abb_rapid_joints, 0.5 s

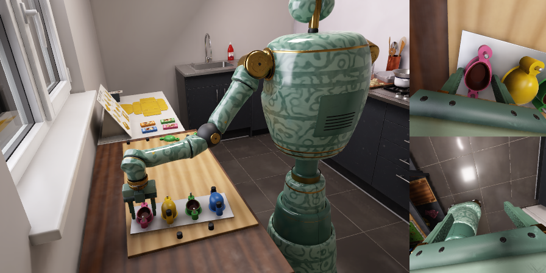R joints 22 10 -2 99 117 164 110, 434 -279 104, 0 0 -100, 0 -100 0, 110. L joints -14 37 109 53 41 -114 108, -114 732 40, -1 0 -100, -9 -100 0, 62. Torso joints 452. Base. Camera -986 705 695, 89 -22 -40, -27 -96 -6
T_ROB_R: MoveAbsJ [22.1,9.7,-2.2,99.3,116.9,164.1,109.9], vmax, fine, tool0;
T_ROB_R: g_MoveTo 110.0;
T_ROB_L: MoveAbsJ [-13.5,37.2,109.0,53.0,41.3,-113.6,107.6], vmax, fine, tool0;
T_ROB_L: g_MoveTo 61.6;
Set_torso [451.6];
Set_base [0.0,0.0,0.0];

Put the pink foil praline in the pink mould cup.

T_ROB_R: MoveAbsJ [22.1,9.7,-2.2,99.2,116.9,164.0,109.9], vmax, fine, tool0;
T_ROB_L: MoveAbsJ [-12.4,37.2,110.3,56.6,42.1,-118.5,109.3], vmax, fine, tool0;
Set_base [0.2,0.0,0.0];
